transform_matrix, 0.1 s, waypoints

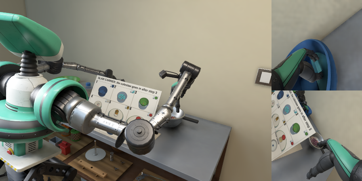R 453 -480 226, 1 0 -100, 82 58 0, 96, tips 15 -12 123, 21 106 124, 4 106 125, -12 107 122, -28 104 102. L 689 19 41, 0 0 -100, -100 -1 0, 46, tips 15 -17 125, 24 -78 125, 6 -77 125, -10 -43 56, -22 -42 51. Base. Camera -396 -794 617, 79 50 -35, 55 -84 5
right matrix: -0.577 0.817 0.005 0.453 0.817 0.577 -0.001 -0.480 -0.004 0.004 -1.000 0.226; gripper: 0.096; thumb: 0.015 -0.012 0.123; index: 0.021 0.106 0.124; middle: 0.004 0.106 0.125; ring: -0.012 0.107 0.122; little: -0.028 0.104 0.102
left matrix: 0.009 -1.000 0.001 0.689 -1.000 -0.009 0.001 0.019 -0.001 -0.001 -1.000 0.041; gripper: 0.046; thumb: 0.015 -0.017 0.125; index: 0.024 -0.078 0.125; middle: 0.006 -0.077 0.125; ring: -0.010 -0.043 0.056; little: -0.022 -0.042 0.051
base: 0.000 0.000 0.000

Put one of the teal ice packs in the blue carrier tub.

right matrix: -0.577 0.817 0.006 0.453 0.817 0.577 -0.002 -0.480 -0.005 0.004 -1.000 0.226; ring: -0.013 0.107 0.122
left matrix: 0.009 -1.000 0.002 0.689 -1.000 -0.009 0.002 0.018 -0.002 -0.002 -1.000 0.042; gripper: 0.058; thumb: 0.015 -0.009 0.125; index: 0.024 -0.084 0.125; middle: 0.006 -0.084 0.125; ring: -0.010 -0.041 0.058; little: -0.022 -0.041 0.052
